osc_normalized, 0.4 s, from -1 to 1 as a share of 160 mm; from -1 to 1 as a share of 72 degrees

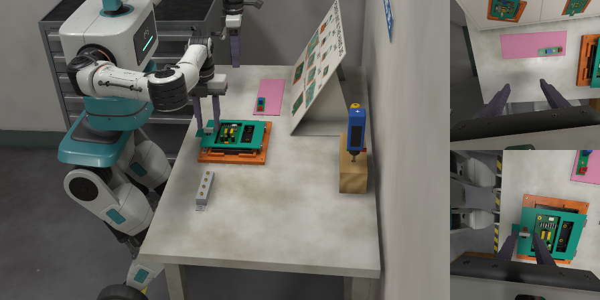R 333 -88 64, 0 0 -100, 100 -1 0, 42. L 372 244 128, 0 0 -100, 10 -100 0, 82. Base. Camera 699 -1531 1000, -18 80 -57, 98 17 -7

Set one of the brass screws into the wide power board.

[0.087, -0.530, 0.093, 0.000, 0.000, 0.007, 0.35, 0.000, 0.000, 0.000, 0.000, 0.000, 0.000, -0.28, 0.000, 0.000, 0.000]
